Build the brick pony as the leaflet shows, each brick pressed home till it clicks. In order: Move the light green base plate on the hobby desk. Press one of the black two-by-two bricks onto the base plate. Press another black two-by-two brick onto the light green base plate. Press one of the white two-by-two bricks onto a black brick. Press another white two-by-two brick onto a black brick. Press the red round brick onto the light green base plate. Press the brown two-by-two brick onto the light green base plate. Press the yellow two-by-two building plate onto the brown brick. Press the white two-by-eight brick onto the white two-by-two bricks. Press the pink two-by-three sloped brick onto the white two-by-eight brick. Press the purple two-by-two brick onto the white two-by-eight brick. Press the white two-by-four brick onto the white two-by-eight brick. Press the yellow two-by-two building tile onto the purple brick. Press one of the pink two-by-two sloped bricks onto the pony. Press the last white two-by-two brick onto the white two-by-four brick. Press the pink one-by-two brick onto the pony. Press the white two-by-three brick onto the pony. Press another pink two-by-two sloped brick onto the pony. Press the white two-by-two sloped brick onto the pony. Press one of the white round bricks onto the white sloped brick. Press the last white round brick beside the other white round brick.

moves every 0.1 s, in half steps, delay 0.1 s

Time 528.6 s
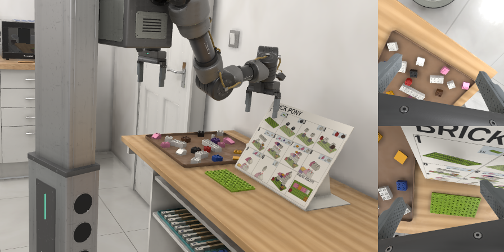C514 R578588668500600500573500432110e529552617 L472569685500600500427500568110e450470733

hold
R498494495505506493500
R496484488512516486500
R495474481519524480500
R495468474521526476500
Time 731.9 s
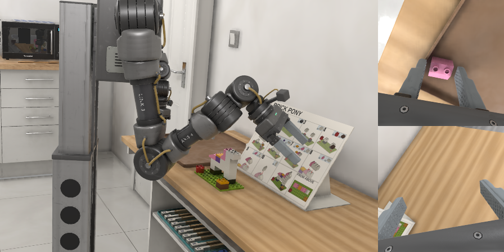C514 R583582532576563483464519409110e488599549 L478639755499600500571500429043e457512770

L502500501500500500460
L500500500500498500469
hold
hold
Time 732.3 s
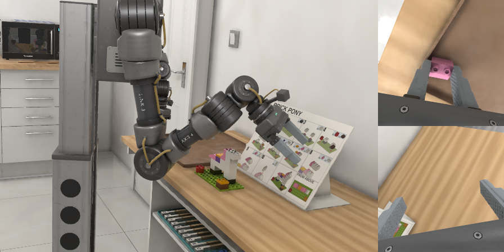C514 R583582532576563483464519409110e488599549 L478639756499600500571500429030e457512770

L500474500
L502448496500502500500
L512430477500510500500e460466499
L523428453500520500500
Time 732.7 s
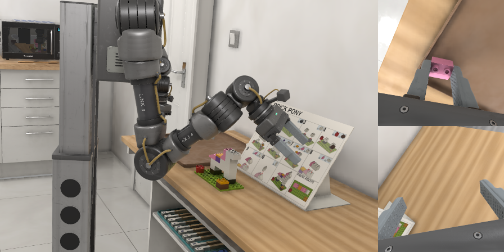C514 R583582532576563483464519409110e488599549 L479632755499600500570500429030e452509770

L537444431500528500500
L549462416500536500500
L555472408500540500500
L553474407500540500500
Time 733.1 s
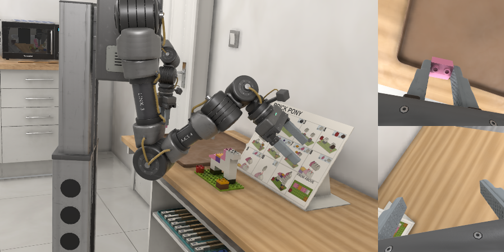C514 R582582532576563483464519409110e488598547 L486621740500600500553500415030e452507770

L552474405500540500500
L552474405499540502500
L552474405499540502500
L552474411500536500500
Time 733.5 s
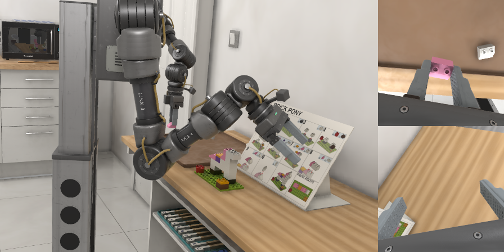C514 R582582532576563483464519409110e488598548 L497616721500600500527500404030e470515770

L539480432500528500500
L528486453500520500500
L519490465500516500500e565508479
L516492466500514500500e568500476
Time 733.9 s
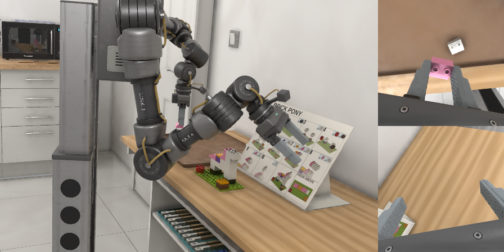C514 R583582532576563483464519409110e488598548 L504612708500600500508500400030e492521764

L517492464497514501500e585468468
Re501500498 L519492460497514501500e613430451
L522488462499516502500e630402426
Re497496490 L523484464502516501500e627406412
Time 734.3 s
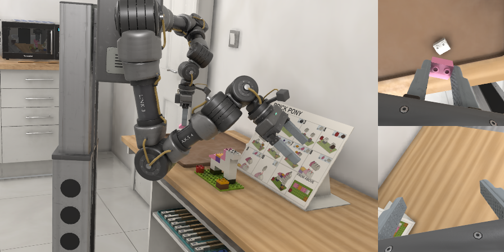C514 R583582532576563483464519409110e488599549 L508610700500600499498499400030e510515757

L523486464502516501500e599436417
L523488460500518500500e573460426
L530484443500526500500e579462407
L543476422500534500500e586464386
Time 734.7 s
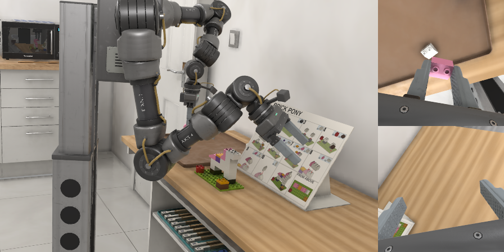C514 R583582532576563483464519409110e488599548 L513608692500600500485500401030e532501740

Re500498500 L549472406500538500500e568482396
L552474400500540500500e548506420
L552476405500540500500e536518433
L552478411498538499500
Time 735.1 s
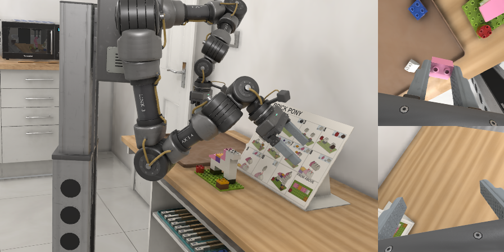C514 R583582531576563483464519409110e488599548 L523602673499600501459500409030e546497719

L552482411498538499500
L551486406500540500500
L553490403500540500500
L552494405498538499500
